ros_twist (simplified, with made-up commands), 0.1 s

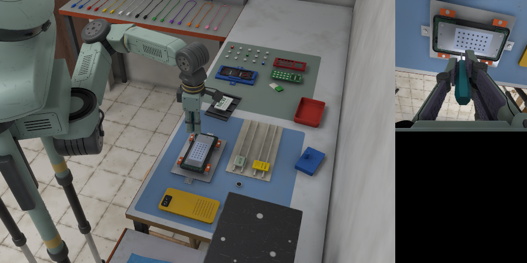R 550 87 119, 0 0 -100, -35 -94 0, 12. Base. Camera 402 -781 926, 13 72 -69, 98 -19 -1

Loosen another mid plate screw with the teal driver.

twist: {linear: {x: -0.025, y: -0.033, z: -0.005}, angular: {x: -0.02, y: 0.02, z: -1.92}}
gripper: {position: 0.000}
cmd_vel: {linear: {x: 0.000, y: 0.000}, angular: {z: 0.00}}
